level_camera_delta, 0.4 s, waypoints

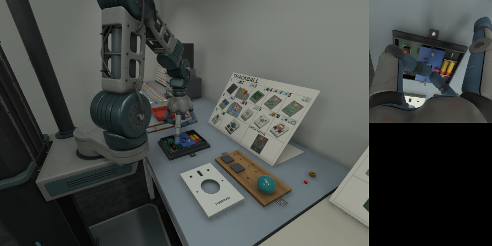R -24 356 654, 0 100 0, 99 0 -10, 2, tips 0 -10 127, 109 0 150, 0 11 127, -115 0 146. Base. Camera 1224, -1 45 90, 100 2 0

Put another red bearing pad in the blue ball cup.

R495531489500495501498t500501499i500500500m500498498r500500500 B500500500
